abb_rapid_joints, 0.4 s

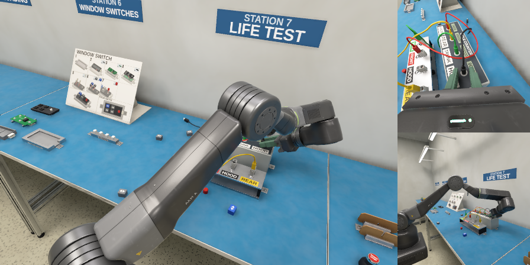R joints 29 66 34 52 96 73, 704 -211 959, 20 78 -59, 97 -25 0, 26. Torso joints 448. Base. Camera -61 -261 1498, 75 32 -57, 42 -91 4
MoveAbsJ [29.5,65.5,34.0,51.5,96.3,73.5], vmax, fine, tool0;
g_MoveTo 25.6;
Set_torso [448.1];
Set_base [0.0,0.0,0.0];

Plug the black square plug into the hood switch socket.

MoveAbsJ [31.4,64.0,30.3,51.8,100.8,76.5], vmax, fine, tool0;
Set_base [-0.1,0.1,0.0];
